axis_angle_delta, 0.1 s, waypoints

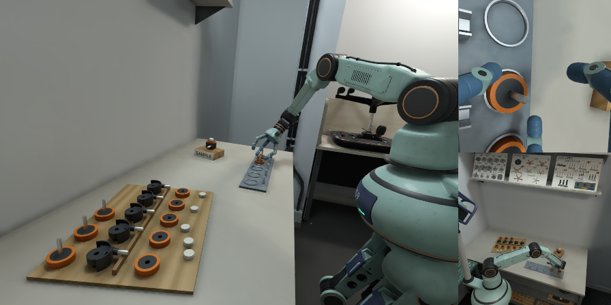R 458 -411 69, 48 43 -76, 85 -42 31, 73, tips 0 -45 147, 38 22 146, -39 22 147. Base. Camera 340 711 391, 23 -93 -29, -96 -26 9

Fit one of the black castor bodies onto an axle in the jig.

position: 1.7 3.6 2.0; rotation: -1.00 -0.02 -0.01 0.8; gripper: 7.9; thumb: 0.0 -0.3 0.0; index: 0.3 0.2 0.0; middle: -0.3 0.2 0.0
base: 0.0 0.0 0.0
